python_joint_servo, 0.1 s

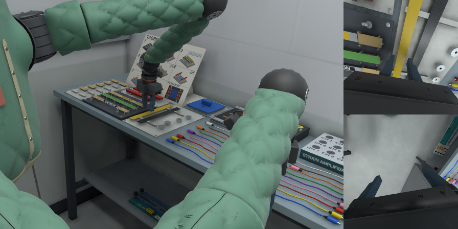R joints 82 30 -79 107 -95 98 -104, 722 -5 1072, 0 0 -100, 0 100 0, 110. L joints 106 29 118 109 -92 -53 102, 272 849 863, 0 0 -100, 84 -54 0, 34. Torso joints 723. Base. Camera 636 -672 1500, -15 91 -39, 98 19 5
right.servo_j([1.439, 0.520, -1.382, 1.863, -1.652, 1.717, -1.817])
right.gripper.move(0.110)
left.servo_j([1.848, 0.514, 2.051, 1.907, -1.611, -0.923, 1.789])
left.gripper.move(0.034)
torso.move(0.723)
base.move(0.000, 0.000, 0.000)

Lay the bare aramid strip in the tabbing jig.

right.servo_j([1.439, 0.523, -1.382, 1.865, -1.652, 1.716, -1.817])
left.servo_j([1.837, 0.526, 2.077, 1.899, -1.593, -0.902, 1.777])
